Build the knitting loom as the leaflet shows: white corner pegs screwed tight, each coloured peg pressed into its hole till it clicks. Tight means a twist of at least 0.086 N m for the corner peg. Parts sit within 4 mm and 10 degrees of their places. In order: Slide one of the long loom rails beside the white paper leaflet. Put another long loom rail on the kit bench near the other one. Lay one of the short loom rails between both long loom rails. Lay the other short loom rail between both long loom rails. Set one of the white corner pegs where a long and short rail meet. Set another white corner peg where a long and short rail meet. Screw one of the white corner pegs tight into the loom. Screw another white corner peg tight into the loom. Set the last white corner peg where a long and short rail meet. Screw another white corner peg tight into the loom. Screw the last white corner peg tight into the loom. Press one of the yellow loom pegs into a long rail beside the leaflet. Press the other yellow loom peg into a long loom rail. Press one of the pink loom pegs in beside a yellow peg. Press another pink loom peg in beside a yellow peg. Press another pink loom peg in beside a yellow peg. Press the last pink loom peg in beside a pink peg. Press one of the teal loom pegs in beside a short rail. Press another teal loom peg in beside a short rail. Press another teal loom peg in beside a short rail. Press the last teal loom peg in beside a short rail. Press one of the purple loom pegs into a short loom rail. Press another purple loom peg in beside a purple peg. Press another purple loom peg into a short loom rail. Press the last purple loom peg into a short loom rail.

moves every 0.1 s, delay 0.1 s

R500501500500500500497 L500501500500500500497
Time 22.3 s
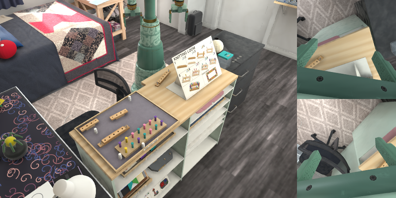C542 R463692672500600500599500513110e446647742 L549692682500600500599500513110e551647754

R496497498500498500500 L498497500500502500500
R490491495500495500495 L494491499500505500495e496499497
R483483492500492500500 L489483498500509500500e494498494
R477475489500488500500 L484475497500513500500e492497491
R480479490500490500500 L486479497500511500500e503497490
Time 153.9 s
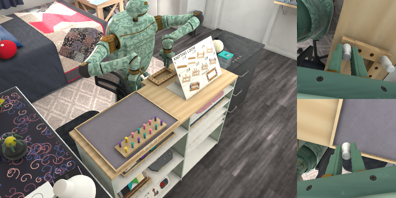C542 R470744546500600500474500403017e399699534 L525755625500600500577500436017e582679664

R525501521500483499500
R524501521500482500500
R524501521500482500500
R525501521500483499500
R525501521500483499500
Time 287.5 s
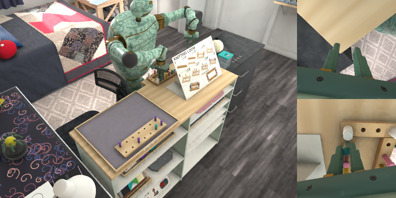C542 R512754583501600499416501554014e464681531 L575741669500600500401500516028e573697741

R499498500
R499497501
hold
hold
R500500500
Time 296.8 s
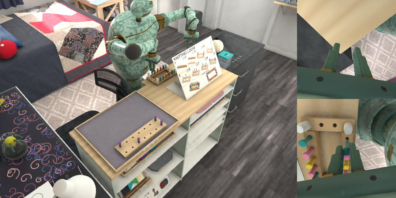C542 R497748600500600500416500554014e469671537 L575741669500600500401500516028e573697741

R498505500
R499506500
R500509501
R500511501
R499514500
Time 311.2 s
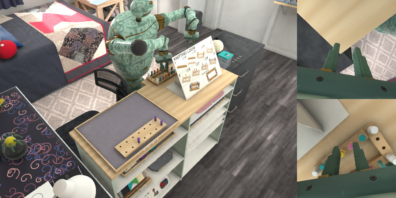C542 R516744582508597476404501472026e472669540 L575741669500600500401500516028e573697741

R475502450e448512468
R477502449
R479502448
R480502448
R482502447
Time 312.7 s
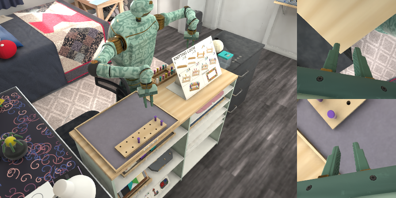C542 R490744499507597477404501472026e414691526 L575741669500600500401500516028e573697741

R487502446e505499499
R488501446499500500500e510497498
R487500446
R487502447
R487502447
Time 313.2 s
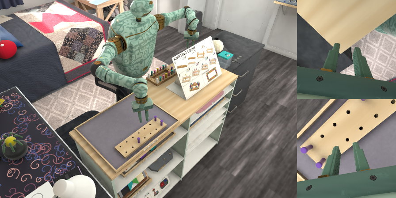C542 R482745470506597478404500473026e419691525 L575741669500600500401500516028e573697741

R489502451499500500500
R490502457
R492502468499501501500
R495501479
R498501489499500500500
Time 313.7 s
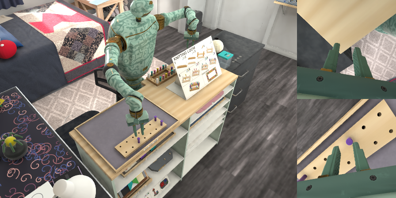C542 R477745448506597479404500473026e437694523 L575741669500600500401500516028e573697741

hold
hold
hold
R499509499
R499518499
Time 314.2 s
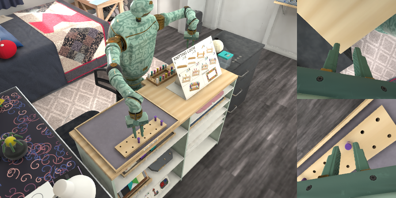C542 R477745446506597478404500473026e442694524 L575741669500600500401500516028e573697741

R499520500
R500516500
R500509500
hold
hold
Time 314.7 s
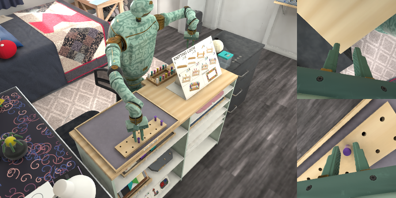C542 R476753446506597478404500473026e442698523 L575741669500600500401500516028e573697741

R499501500500500500474
hold
hold
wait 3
R500491501
R500480502
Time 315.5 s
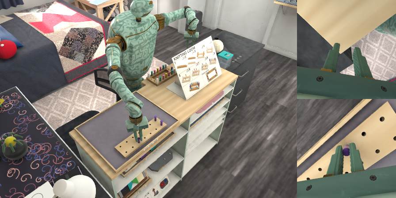C542 R476753446506597478404500473014e442698523 L575741669500600500401500516028e573697741

R502470509
R504467519e473478499
R507478533
R510492546
R512498552
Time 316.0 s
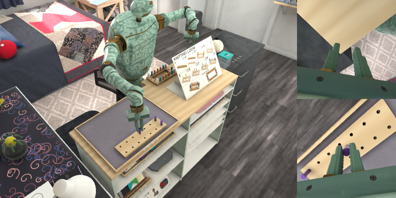C542 R479739454506597477404499473014e430691523 L575741669500600500401500516028e573697741

R513500554501499500500
R513502554
R513502554
R513502554e493493502
R513502554
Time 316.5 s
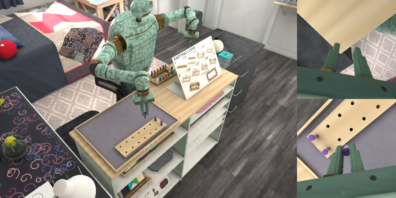C542 R486738482506597476404500472014e416690525 L575741669500600500401500516028e573697741

R513501554
R513502554
R513502554
R514502555501499500500
R514502555
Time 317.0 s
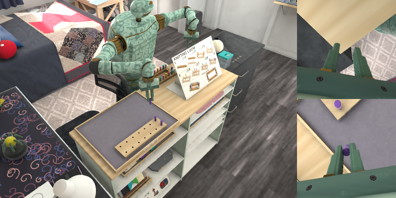C542 R493739512506597476404499472014e417687525 L575741669500600500401500516028e573697741

R514501554e523484499
R514501554e529482500
R515502554e533482502
R516502553502499500500e537480505
R516501554e541480508
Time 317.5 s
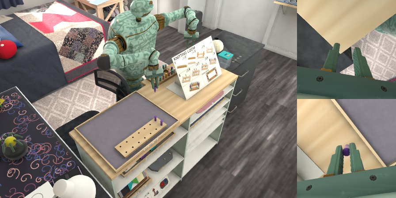C542 R501739541507597476404500472014e432679525 L575741669500600500401500516028e573697741

R516501554
R517501553
R518501553
R518502553
R518502553
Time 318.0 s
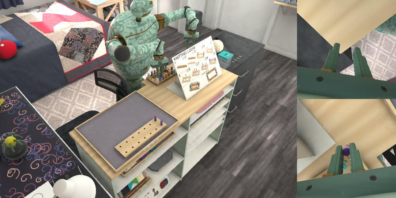C542 R511739569507597477404500471014e457669532 L575741669500600500401500516028e573697741

R519501553
R519501553
R519501553
R518501553
R518502552
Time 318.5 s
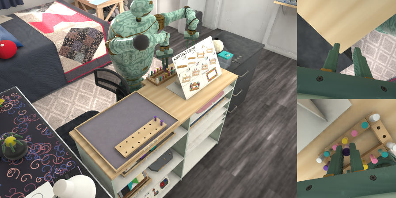C542 R523739600506597477404499471014e487662556 L575741669500600500401500516028e573697741

R516509545
R512518536
R507521521
R503520508501500500500
R501513502
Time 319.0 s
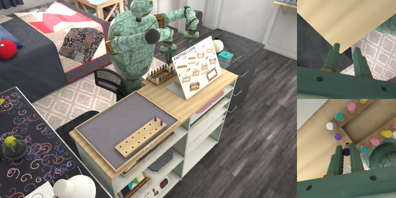C542 R529745618507597477404500471014e497666570 L575741669500600500401500516028e573697741

R500505501
hold
hold
R499502499
R499504498
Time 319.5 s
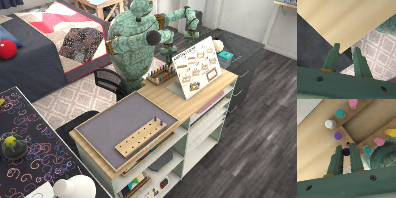C542 R529748619506597477404500471014e498668570 L575741669500600500401500516028e573697741

R499506499
R499506500
R499508500
R500511500
R500514500
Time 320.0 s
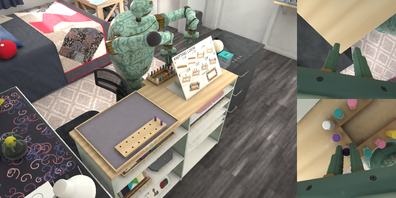C542 R529751618506597477404499471014e499669570 L575741669500600500401500516028e573697741

R500516500
R500514500
R500508500
R500503500
R499498500
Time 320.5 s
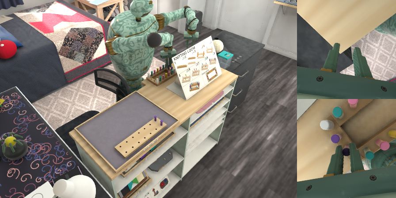C542 R529754618507597477404500471014e500672570 L575741669500600500401500516028e573697741

R499497500
hold
hold
hold
R500503500
R500504500500500500512
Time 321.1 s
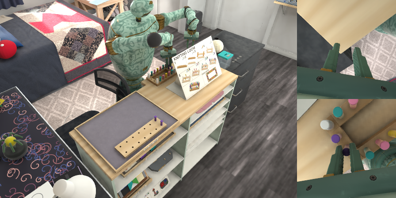C542 R529753618506597477404500471014e500671570 L575741669500600500401500516028e573697741

R500503500
hold
hold
R499500500
R499492500
R499483498
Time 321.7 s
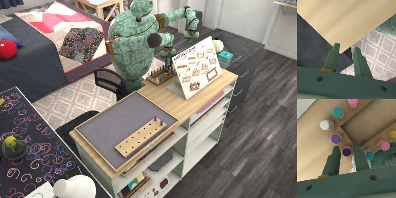C542 R529753618506597477404500471026e499670570 L575741669500600500401500516028e573697741

R494479488
R489480474501500500500
R485489461502501500500
R482498454502501501500
R481502451
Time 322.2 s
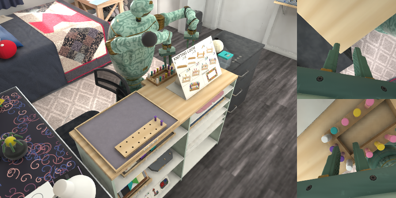C542 R525744608507598479404501472026e491665559 L575741669500600500401500516028e573697741

R481502451501501501500
R481501451501501501500
R481502450501501501500
R483502449502501501500
R485502448502501501500
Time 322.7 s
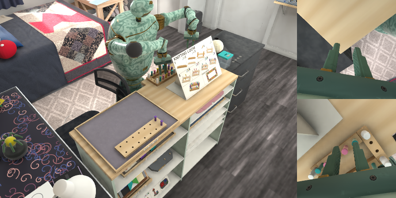C542 R514744578505598483404500473026e462671534 L575741669500600500401500516028e573697741

R487502448501501501500
R488502448501501501500
R490502448502502501500
R491502448502502501500
R492502448502501501500
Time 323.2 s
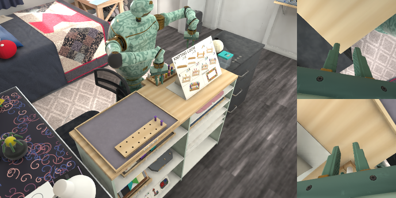C542 R508744553504599487403500475026e443678526 L575741669500600500401500516028e573697741

R493502447502501501500
R494502447502501501500
R495502447502501501500
R496502447502502501500
R496502448502502501503
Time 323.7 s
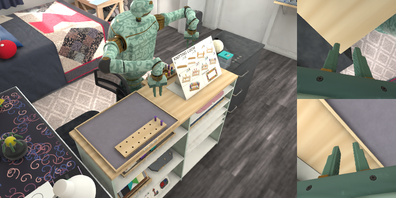C542 R504745524502600493403500477026e431685524 L575741669500600500401500516028e573697741

R495503448502501501500
R495502448502501500500
R495502453502501500500
R496502459501501501500
R498501469501501501500
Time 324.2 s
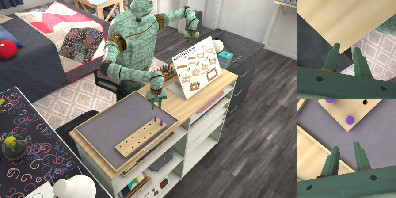C542 R501745496500600499402500479029e433689523 L575741669500600500401500516028e573697741

R499501480
R500501490
hold
hold
hold
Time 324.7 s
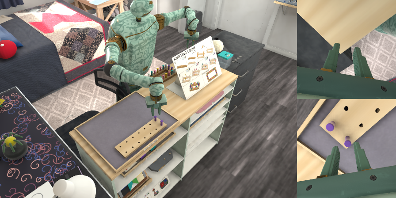C542 R500745487500600500402500480029e438690523 L575741669500600500401500516028e573697741

R498510500
R497518500
R498520500
R499517500
R500509500
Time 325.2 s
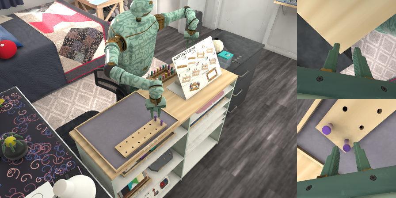C542 R500752487499600500402499480029e437694523 L575741669500600500401500516028e573697741

R500503500
hold
R500501501500500500471
hold
hold
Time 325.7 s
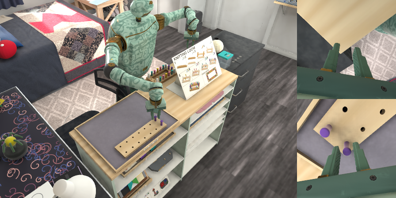C542 R500753487499600500402499480015e438694523 L575741669500600500401500516028e573697741

hold
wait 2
R499491500e498491501
R499481501e498486501
R499471507
R499468516
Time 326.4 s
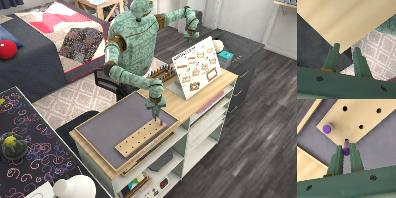C542 R500746488500600500402500480014e436690523 L575741669500600500401500516028e573697741

R498477532
R497490545
R497497552501500500500
R497500553
R497501554
